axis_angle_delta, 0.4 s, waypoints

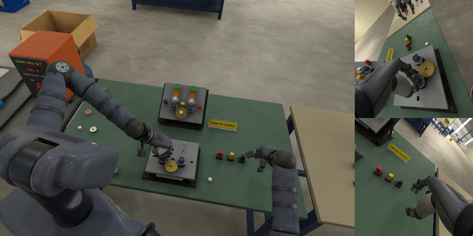R 621 -323 132, 0 0 -100, 94 34 0, 48, tips 15 15 124, 24 78 126, 6 78 125, -10 40 65, -21 39 59. L 444 49 103, 0 0 -100, -68 73 0, 15, tips 16 -31 124, 22 -64 126, 5 -58 124, -10 -43 56, -22 -42 51. Base. Camera 12 -259 938, 58 33 -74, 53 -85 4

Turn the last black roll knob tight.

right position: -0.1 0.0 0.0; gripper: 4.8; thumb: 0.0 -0.1 0.0; index: -0.1 0.0 -0.1; middle: 0.0 0.0 0.0; ring: 0.0 0.0 0.0; little: 0.0 0.0 0.0
left position: -0.2 -0.1 0.1; rotation: 0.01 0.04 -1.00 11.2; gripper: 0.1; thumb: -0.7 -3.0 -1.3; index: -0.1 2.0 -0.7; middle: 0.0 1.0 -0.5; ring: 0.0 0.0 0.0; little: 0.0 0.0 0.0
base: 0.0 0.0 0.0
